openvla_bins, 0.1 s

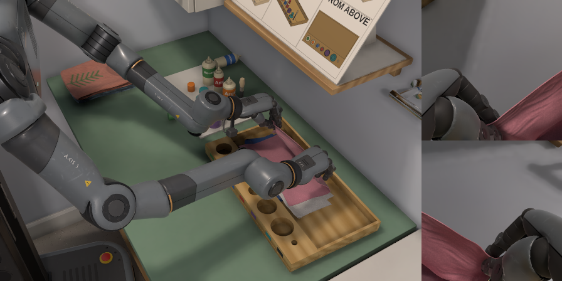R 270 73 1220, 41 35 84, 75 -66 -9, 0, tips 21 51 120, 25 60 127, 6 37 119, -13 48 121. L 182 -46 1344, 54 51 67, -75 66 10, 0, tips 15 -41 124, 24 -49 124, 6 -50 125, -13 -47 121. Camera 991, -1 -72 -69

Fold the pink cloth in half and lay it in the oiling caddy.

125 132 129 127 126 130 0 128 128 128 128 128 128 128 128 128 128 128 128 124 132 130 127 127 129 0 128 128 128 128 128 128 128 128 128 128 128 128
